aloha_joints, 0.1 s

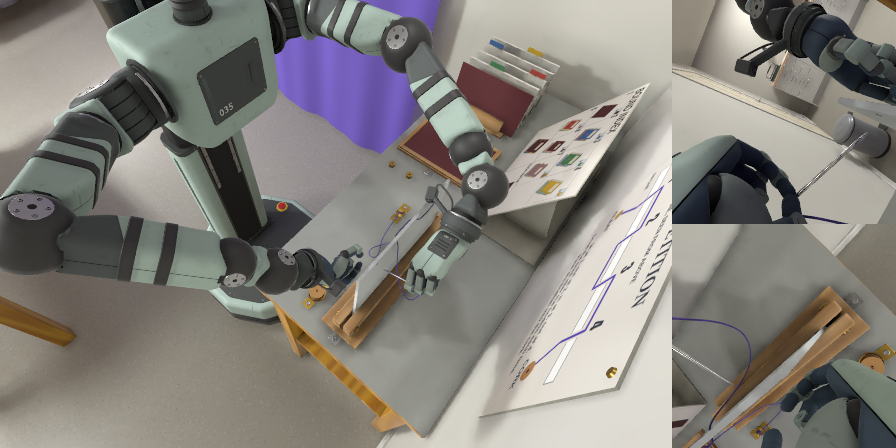R joints 119 43 44 109 13 -17 76, 513 -68 970, 16 98 -15, 14 -17 -98, 10, tips 14 23 90, 15 56 91, 5 36 62, -9 34 56. L joints 102 5 45 45 -19 -49 -82, 635 -68 1003, 21 -36 -91, 13 93 -34, 0, tips 15 -32 90, 17 -42 92, 6 -38 53, -9 -36 47. Torso joints 720. Base. Camera 678 -334 1620, -33 38 -86, 75 66 0
[1.785, 0.079, 0.791, 0.783, -0.338, -0.852, -1.424, 0.00, 0.015, -0.032, 0.090, 0.017, -0.042, 0.092, 0.006, -0.038, 0.053, -0.009, -0.036, 0.047, 2.074, 0.753, 0.761, 1.896, 0.228, -0.296, 1.330, 0.13, 0.014, 0.023, 0.090, 0.015, 0.056, 0.091, 0.005, 0.036, 0.062, -0.009, 0.034, 0.056, 0.720, 0.000, 0.000, 0.000]

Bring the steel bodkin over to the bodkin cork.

[1.771, 0.074, 0.806, 0.762, -0.321, -0.895, -1.394, 0.01, 0.017, -0.044, 0.083, 0.018, -0.029, 0.082, 0.006, -0.038, 0.053, -0.009, -0.036, 0.047, 2.074, 0.753, 0.761, 1.896, 0.228, -0.296, 1.330, 0.13, 0.014, 0.022, 0.090, 0.015, 0.056, 0.091, 0.005, 0.036, 0.062, -0.009, 0.034, 0.056, 0.720, 0.000, 0.000, 0.000]
